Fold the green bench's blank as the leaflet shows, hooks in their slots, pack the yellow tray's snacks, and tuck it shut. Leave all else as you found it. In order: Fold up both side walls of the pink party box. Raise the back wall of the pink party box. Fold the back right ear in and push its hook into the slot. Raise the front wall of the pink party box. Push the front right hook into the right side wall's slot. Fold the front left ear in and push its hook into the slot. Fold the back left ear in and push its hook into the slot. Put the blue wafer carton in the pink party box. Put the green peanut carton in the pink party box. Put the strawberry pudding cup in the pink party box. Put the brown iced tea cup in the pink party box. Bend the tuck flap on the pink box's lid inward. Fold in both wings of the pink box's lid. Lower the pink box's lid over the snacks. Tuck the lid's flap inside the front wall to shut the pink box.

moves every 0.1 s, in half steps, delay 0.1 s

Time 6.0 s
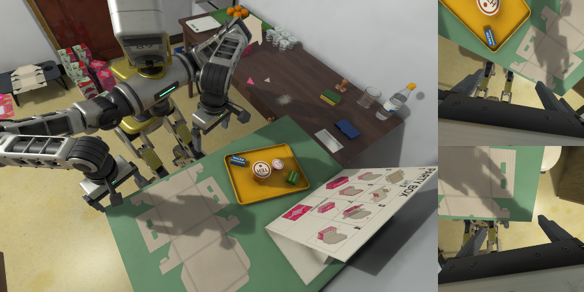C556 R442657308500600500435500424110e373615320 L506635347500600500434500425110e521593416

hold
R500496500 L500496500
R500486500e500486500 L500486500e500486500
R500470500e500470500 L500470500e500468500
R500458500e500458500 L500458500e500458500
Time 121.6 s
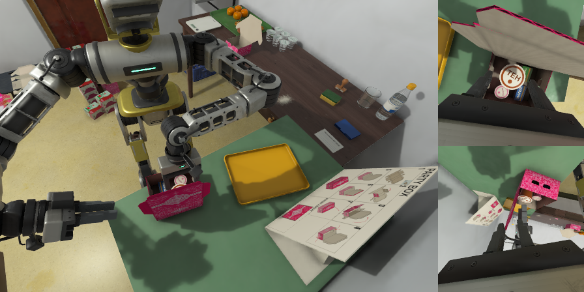C556 R449636291582550528448546572027e359632327 L486661317502596473410490458077e544607373

L517478525508482530500
L517476525508482530497
L518476524508482530500
L517476521508482530497
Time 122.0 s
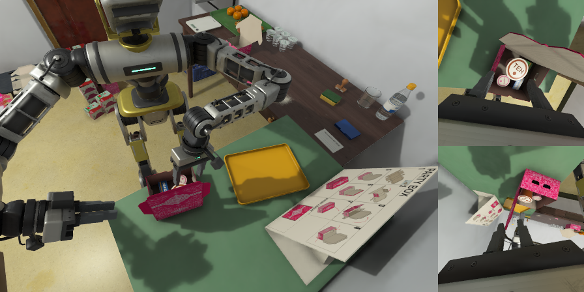C556 R449636291582550528448546572027e359632327 L490656323483596478421473445071e554610382

L519478517508482530500
L519478511508482530497
L522478505507482532500
L522478501507482532497
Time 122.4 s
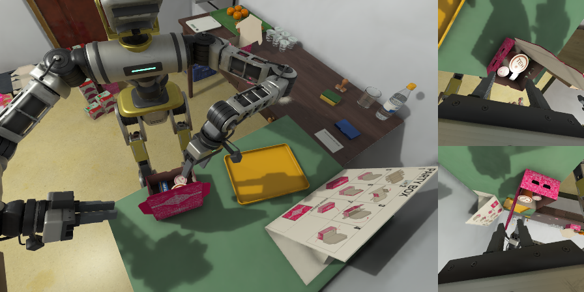C556 R449636291582550528448546572027e359632327 L493651327467592479435462434065e560613391

L524478496508482530500
L524480491508482530497
L526482486508482530500
L528482482508482530497
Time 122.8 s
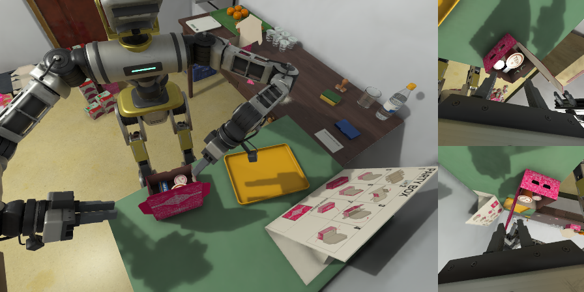C556 R449636291582550528448546572027e359632327 L499646326446582479458452423059e564616399

L528480477508482530500
L529480476506482529497e505506513
L529482476506482529500
L529482476508480530497
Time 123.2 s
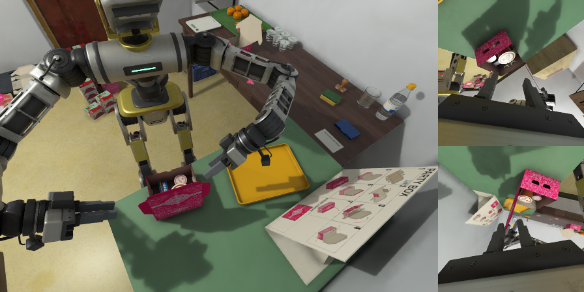C556 R449636291582550528448546572027e359632327 L505641322432569475481450415053e565619402

R509500504 L529482476508482530500
R524500509 L524482476507484527497
R536500512502500501500 L508486477503488521500
R538500513 L487492481501492512497
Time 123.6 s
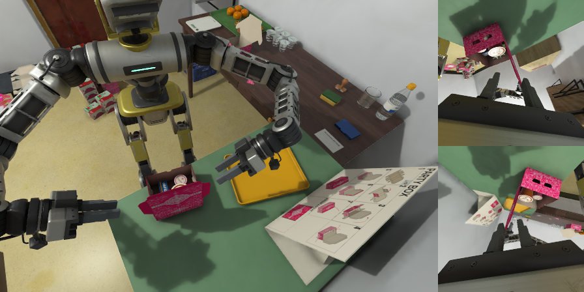C556 R452636292582550528448546572027e361632327 L511637316422554468504454411047e566622403

R528500511 L481498489
R513500506 L489500495500500500497
hold
L500500500500500500497
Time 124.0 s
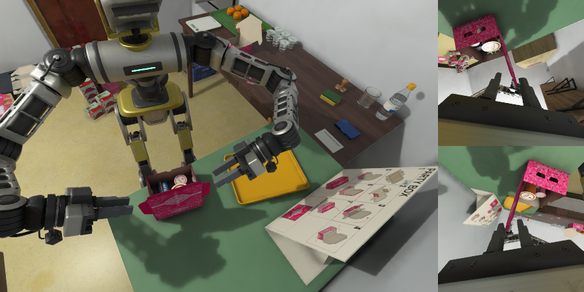C556 R458636294582550528448545573027e363633325 L509636313421550466509455411041e565623402

hold
L500500500500500500497
L500500500
L500500500500500500497
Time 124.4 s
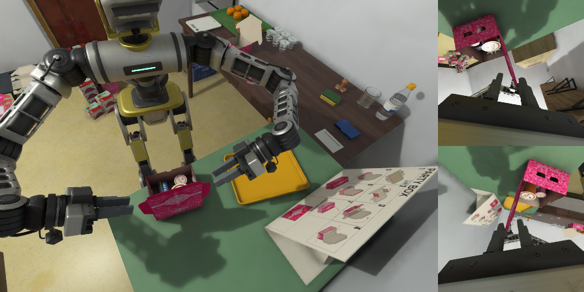C556 R458636294582550528448545572027e364633325 L509636313420550466509455411035e565623402

hold
R504500502 L494500499500500500495
R523500508 L477498492
R543500517498500499500 L458498485
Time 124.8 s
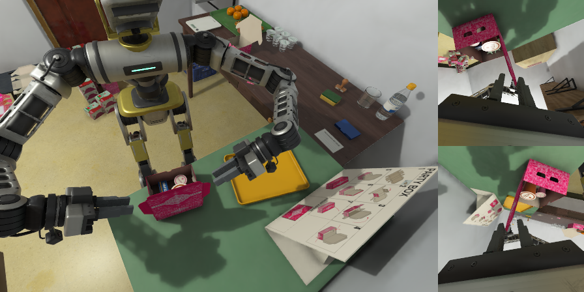C556 R458636294582550528448545573027e364633325 L508636313420550466509455411027e565623402

R551500519494498499500 L451500482495502498500
R547500517488494497500 L453500483489506495500
R530500511481488494500 L468500488482512492500
R513502506474484490500 L485502493475516488500
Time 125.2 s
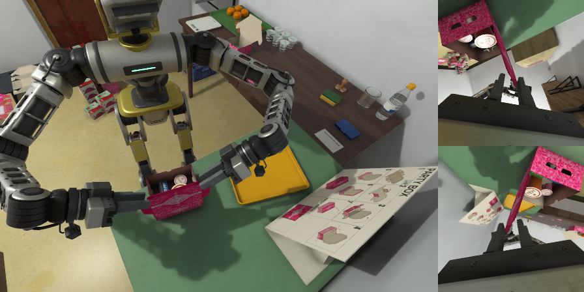C556 R468636298582550527447549569027e369634323 L499636310421550466506451413027e562623396

R505502502472482489500 L495502498470518489500e499500497
R504500502469482490500 L498500499470518489500
R502500501469482490500 L497500501471518487500
R500502504472482489500 L497502503473518488500
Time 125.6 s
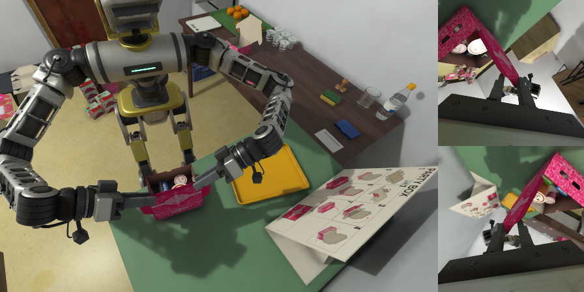C556 R470636298582550527443566550027e371635323 L497636309421550466491434425027e562624395

R500504504472482489500 L497504503473518488500
R500504504471482491500 L497504503471518487500
R500506504471482491500 L496506505470518489500
R499506506469482490500e495500502 L496508505472518489500
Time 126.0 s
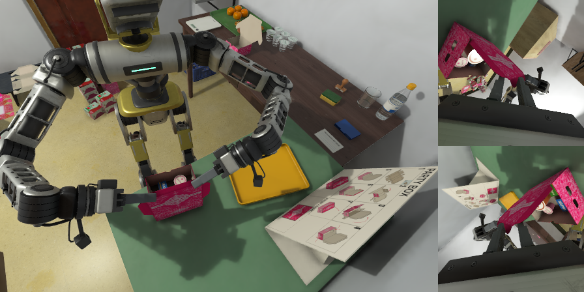C556 R470637299582550528443578525027e371637324 L496637310421551466474422444027e561625395

R499506506469482490500 L496508505473518488500
R499506506472482489500 L496508505473518488500
R499506506472482489500 L497508507473520488500
R499506506471482491500 L497508507473518488500
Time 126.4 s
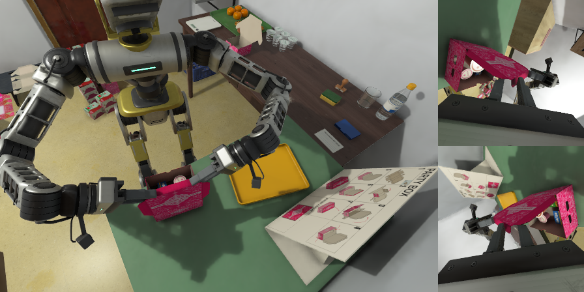C556 R470638301582550527447585502027e370638324 L495638311421550465462415463027e561628396

R499506506473484492500 L498506505475516488500
R498506504479488493500 L498506504480512491500
L499504502489506495500
R500502500498498499500 L500502500
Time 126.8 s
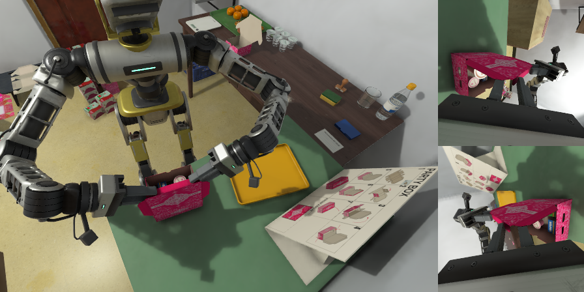C556 R470639302582550527454586478027e370640325 L495639312421550466451414486027e561630397

hold
hold
R501496494507504503500 L501496494509496504500
R500490489515506507500 L501490492515490507500
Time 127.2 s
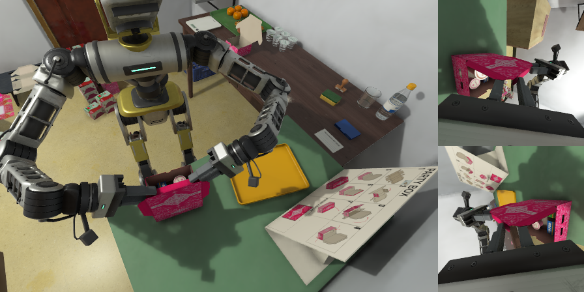C556 R469639302582550528456586476027e370640325 L495639312421550466451414488027e561630397

R497480492511504505500 L503480497512492503500
R491474500502500501500 L506474505503496499500
R480482500487498499500 L515482511490502493500
R471494496475494497500 L523494517480506486500
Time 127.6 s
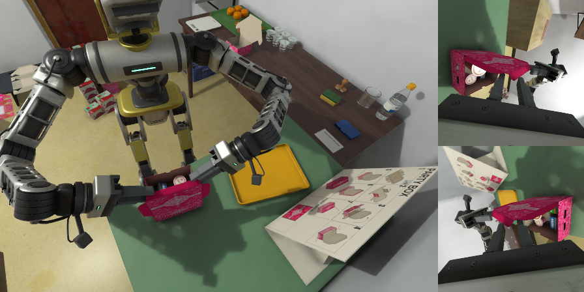C556 R468635301581551528453586480027e371637324 L496635312422551465452414482027e562628396

R466502493469492497500 L528500520474508479500
R466506493467490496500 L531504519472508479500e516492533
R473506492464490497500 L526508514472510479500e512494527
R480508491465490500500 L521510507474510475500e509494519
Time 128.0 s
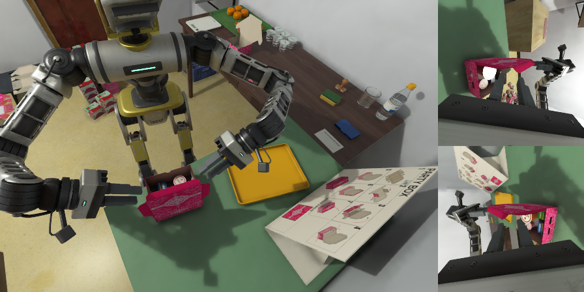C556 R461635299581554521457580457027e365637326 L502635316427554459440420501027e565627403

R487510490464490501500 L515510500474510475500
R492512488464490501500 L512510497476510476500
R496512489464490501500 L511512496477510474500
R498512490466490502500 L510512493477510474500
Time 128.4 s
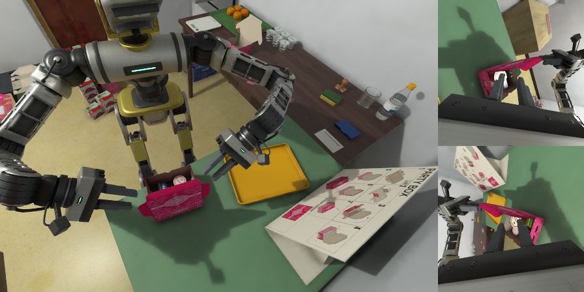C556 R458638297580559511461565434027e361637328 L505637316434559453427435521027e566626406

R500512489466490502500 L508512493477510474500
R502512490466490502500 L507512490477510474500
R508514493466490502500 L501512487477512474500
R514514493463488503500 L491514485477512474500
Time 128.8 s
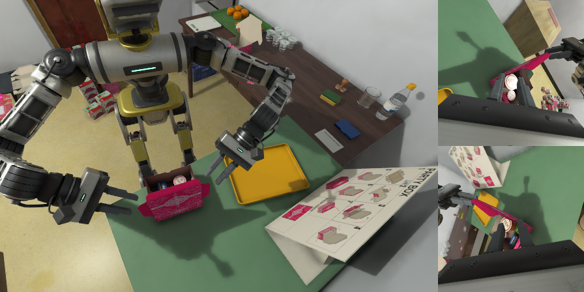C556 R459640295578562501466544417027e360637328 L507640314443563447418456537027e566626407

R526516496465488504500 L482516481477512474500
R533516500468490503500 L477518478478510477500
R528514502479508503500e505500498 L480516482486492483500
R518510504490526502500e496494500 L485510489493474490500
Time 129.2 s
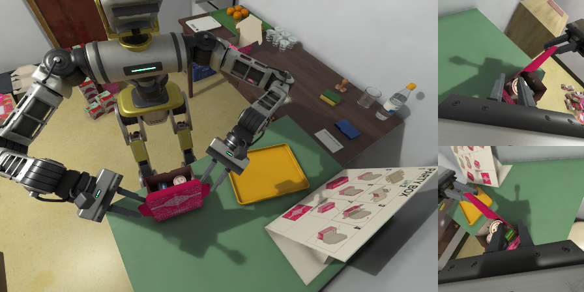C556 R464644294577563491471521407027e363639328 L503644310450563440415479548027e565627404

R509504504496536500500e497498501 L488502497497466497500
R505502504500538500500 L493502501500462500500
R505502504500536500500 L493502501502462501500
R506502507500536500500 L493500501500462500500
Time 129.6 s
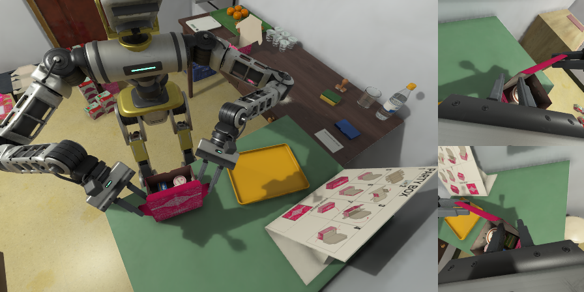C556 R466644295571563469447518417027e362638328 L501645309470563429405482525027e564627402

R506502507503536499500 L491500500500464500500
R504502506503538499500 L493502501501464503500e483500466
R506502507503538499500 L493502501501462503500
R506500507503536499500 L493500501501462503500
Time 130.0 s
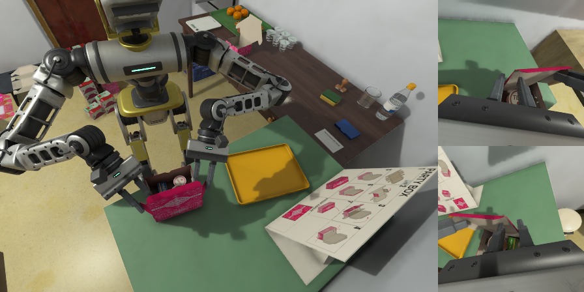C556 R467645296560563450426518435027e367640326 L500645310490563423402482497027e561627395

R506500507502532501500 L493500501501468503500
R505500504502526501500 L494500499502474501500
R503500503501514498500 L497500501500486500500
R500500500500504500500 L500500500500496500500
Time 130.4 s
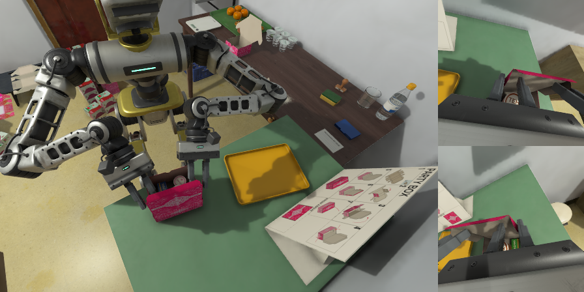C556 R468644298548564440414519453027e377641324 L498645310507564423405481475027e555628387

L500500500
hold
hold
R493500501504490495500 L505500504500510504500
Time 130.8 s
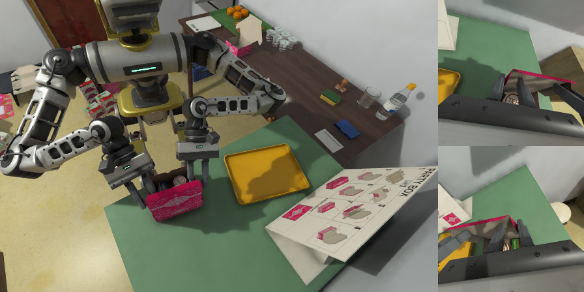C556 R468644298547564439414519453027e378641324 L498645310507564423405481475027e555628386

R488498503508478493500 L508498510500522511500
R481496502511474490500 L510494516501526516500
R477492503515472487500 L514492517502528521500
R472490503518474484500 L517490521502528525500
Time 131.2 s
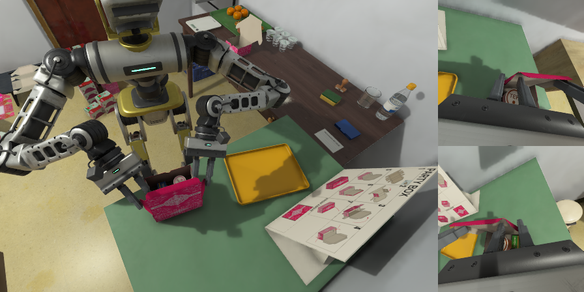C556 R465644298560564452423528442027e369642326 L500644312490564424405472490027e560629394

R471488502522476481500 L521488523505524528500
R472488498525478483500 L522488519506520529500
R476490496528482486500 L520492514509518528500
R484494493530484487500 L519494506514516528500
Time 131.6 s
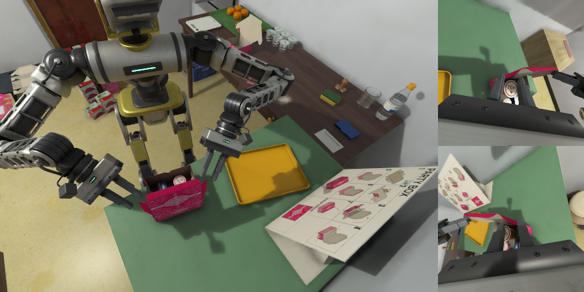C556 R458641298574562475439547436027e357641331 L505641317463562430412453504027e566628409

R487496490532486488500 L517496501515516529500
R491498487533486491500 L515498496517514530500
R493498486533486491527 L516498494519512531527
R497500483534488493500 L513500491520512529500e493506481
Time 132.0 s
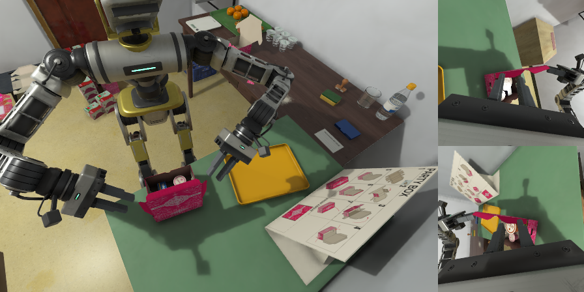C556 R456640295581559498450566444027e357641332 L508640317443559443425434506027e567629412

R500504480535490496500 L511504485521512527500
R506508476534490498500 L512508479523510526500
R512512475535492500500 L509512476526508525500
R521514479534494502500 L500514471528508521500
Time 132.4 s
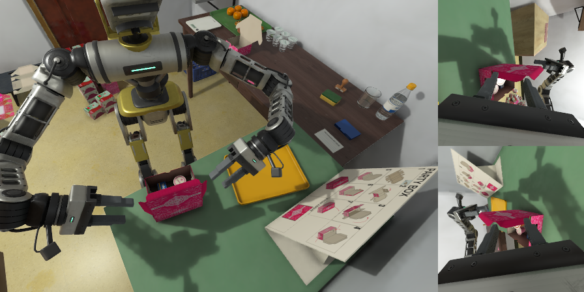C556 R456641291582554519457581460054e364641328 L511641313427553458441419499054e565631406

R528518486530494502500 L489516471525508518500
R535518500521492503500 L474516475517506512500
R537514510512494503500 L466516482511504505500
R524508509505498502500 L476508489
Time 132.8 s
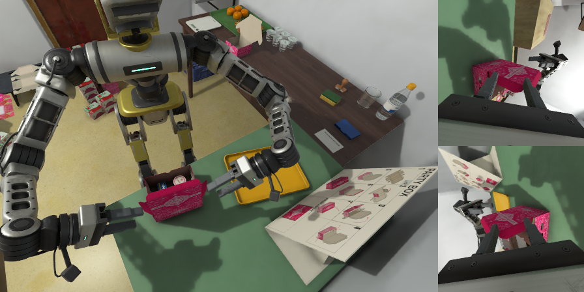C556 R462645289580550533457586474054e376641324 L509644307419550469451414490054e559633395

L491502496502502501500
hold
hold
R494500513 L496500514498498499500
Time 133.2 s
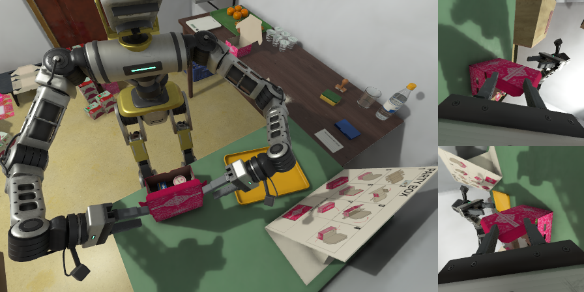C556 R465646290579550535456587475054e378641324 L506645306418550472451414488054e557633392

R491498524 L490500526
R488498532e467504509 L485498533500498500500
R486502535500498500500e466506511 L485500533
R487506538 L484504535
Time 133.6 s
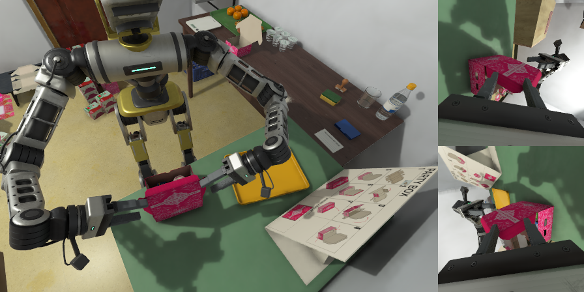C556 R463646295579550535456586475054e374642325 L503645312419550471451414488054e560634396

R489506534500500500500 L484508535e514498528
R489508528 L487510529
R492510523 L487512523
R495512520 L490512517
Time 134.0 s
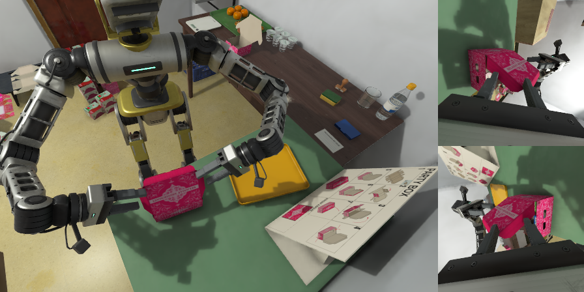C556 R460647302579550535456586475054e368644328 L500647318419550471451414488054e562635402

R496512518 L493510516
R496510518 L491510516
R497510516498502499500 L490510513498498499500
R500510513496508498500 L489510510496492498500
